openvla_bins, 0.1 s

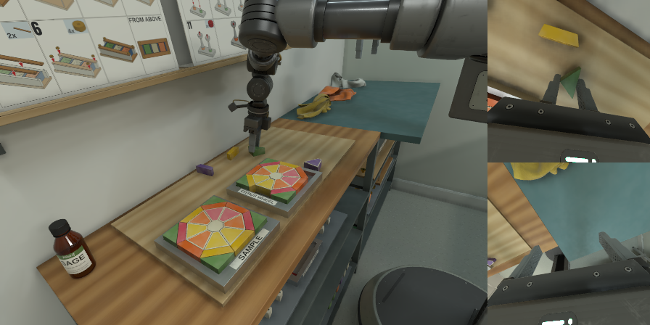R 497 -442 1026, 10 88 47, 77 -37 52, 110. L 36 -57 892, -7 84 54, 40 -47 79, 32. Base. Camera 420, -10 -88 -47

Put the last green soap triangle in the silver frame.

128 128 128 128 128 128 255 128 126 127 128 128 128 69 128 128 128
